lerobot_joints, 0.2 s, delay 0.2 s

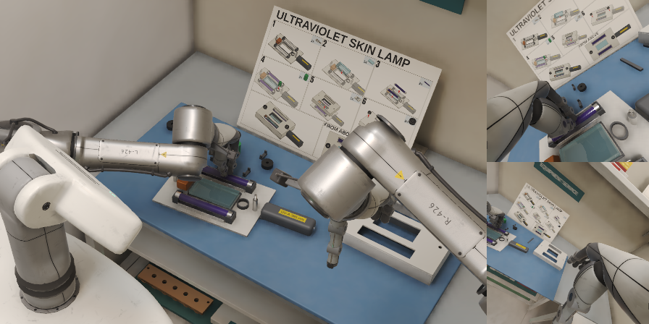R joints 73 64 -39 130 -109 102 -107, 487 -169 368, 0 0 -100, 100 0 0, 104, tips 9 -10 133, 25 112 135, 7 113 135, -11 113 131. L joints 45 46 -59 92 27 -66 70, 732 261 54, 0 0 -100, -99 -17 0, 0, tips 18 -45 134, 26 -55 135, 6 -53 134, -11 -44 67. Torso joints 815. Base. Camera -280 -514 1315, 58 42 -70, 60 -80 2
{"right_j1.pos": 73.0, "right_j2.pos": 64.4, "right_j3.pos": -39.2, "right_j4.pos": 129.7, "right_j5.pos": -108.7, "right_j6.pos": 101.7, "right_j7.pos": -106.7, "right_grip.pos": 100, "right_thumb_x.pos": 8.8, "right_thumb_y.pos": -10.0, "right_thumb_z.pos": 133.1, "right_index_x.pos": 24.9, "right_index_y.pos": 112.3, "right_index_z.pos": 134.9, "right_middle_x.pos": 6.5, "right_middle_y.pos": 112.7, "right_middle_z.pos": 135.3, "right_ring_x.pos": -11.4, "right_ring_y.pos": 113.1, "right_ring_z.pos": 131.3, "left_j1.pos": 44.9, "left_j2.pos": 45.8, "left_j3.pos": -58.7, "left_j4.pos": 92.0, "left_j5.pos": 27.4, "left_j6.pos": -66.2, "left_j7.pos": 70.0, "left_grip.pos": 0, "left_thumb_x.pos": 17.6, "left_thumb_y.pos": -44.8, "left_thumb_z.pos": 133.8, "left_index_x.pos": 25.8, "left_index_y.pos": -55.0, "left_index_z.pos": 135.3, "left_middle_x.pos": 6.5, "left_middle_y.pos": -52.6, "left_middle_z.pos": 134.2, "left_ring_x.pos": -10.7, "left_ring_y.pos": -43.6, "left_ring_z.pos": 66.8, "t1.pos": 815.4, "forward.pos": 0.0, "left.pos": 0.0, "turn_left.pos": 0.0}

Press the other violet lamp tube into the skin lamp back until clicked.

{"right_j1.pos": 72.9, "right_j2.pos": 64.2, "right_j3.pos": -39.4, "right_j4.pos": 129.3, "right_j5.pos": -108.9, "right_j6.pos": 101.6, "right_j7.pos": -106.9, "right_grip.pos": 100, "right_thumb_x.pos": 8.8, "right_thumb_y.pos": -9.9, "right_thumb_z.pos": 133.1, "right_index_x.pos": 24.9, "right_index_y.pos": 112.2, "right_index_z.pos": 134.9, "right_middle_x.pos": 6.5, "right_middle_y.pos": 112.7, "right_middle_z.pos": 135.4, "right_ring_x.pos": -11.4, "right_ring_y.pos": 113.0, "right_ring_z.pos": 131.4, "left_j1.pos": 44.3, "left_j2.pos": 44.8, "left_j3.pos": -59.0, "left_j4.pos": 90.1, "left_j5.pos": 26.6, "left_j6.pos": -64.7, "left_j7.pos": 69.9, "left_grip.pos": 0, "left_thumb_x.pos": 17.8, "left_thumb_y.pos": -47.7, "left_thumb_z.pos": 132.6, "left_index_x.pos": 25.3, "left_index_y.pos": -52.6, "left_index_z.pos": 134.2, "left_middle_x.pos": 6.6, "left_middle_y.pos": -53.2, "left_middle_z.pos": 134.4, "left_ring_x.pos": -10.7, "left_ring_y.pos": -44.1, "left_ring_z.pos": 64.4, "t1.pos": 815.2, "forward.pos": 0.1, "left.pos": 0.0, "turn_left.pos": 0.0}
